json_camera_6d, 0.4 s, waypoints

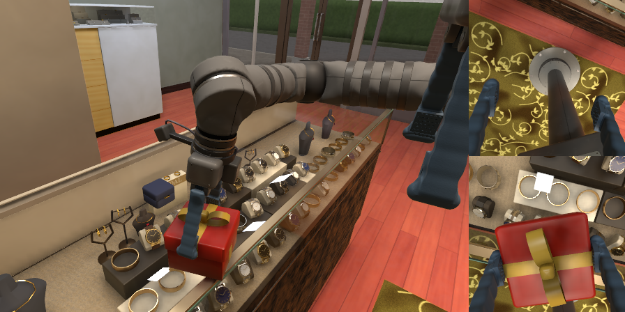R -60 126 523, -17 86 48, 26 -43 86, 111. L 189 0 283, -4 88 47, 44 -41 80, 124. Camera 426, 4 -88 -47
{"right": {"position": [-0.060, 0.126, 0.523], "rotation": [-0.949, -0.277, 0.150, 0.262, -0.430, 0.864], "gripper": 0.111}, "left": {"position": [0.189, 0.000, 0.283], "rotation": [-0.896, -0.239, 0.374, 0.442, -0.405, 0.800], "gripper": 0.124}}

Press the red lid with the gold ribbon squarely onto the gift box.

{"right": {"position": [-0.060, 0.136, 0.528], "rotation": [-0.950, -0.276, 0.148, 0.262, -0.439, 0.860], "gripper": 0.109}, "left": {"position": [0.189, 0.000, 0.283], "rotation": [-0.896, -0.239, 0.375, 0.443, -0.406, 0.800], "gripper": 0.124}}
